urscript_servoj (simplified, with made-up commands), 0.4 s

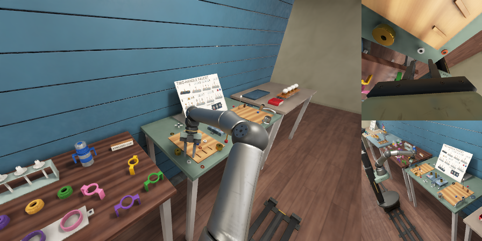R joints -105 -50 -119 83 -28 93 38, 430 -301 59, -27 33 -91, -77 -64 0, 34. Torso joints 378. Base. Camera 4 94 595, 68 -54 -49, -62 -79 0
servoj([-1.8298, -0.8669, -2.0830, 1.4463, -0.4936, 1.6215, 0.6545])
rq_move(177)
set_torso([0.378])
set_base([0.000, 0.000, 0.0000])

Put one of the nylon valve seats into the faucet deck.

servoj([-1.8412, -0.8883, -2.1191, 1.4744, -0.5045, 1.5660, 0.6499])
